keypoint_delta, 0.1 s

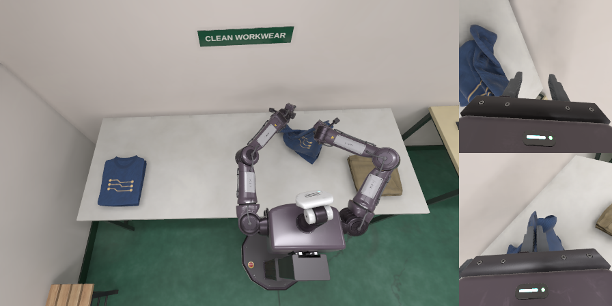R 514 1227 765, 39 64 66, 74 22 -64, 4. L 338 1245 887, 48 64 60, 30 -76 57, 50. Base. Camera 1554, -4 90 44, 100 4 0

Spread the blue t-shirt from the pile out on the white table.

R500500500503500497496498503 L500500500502496502499503497
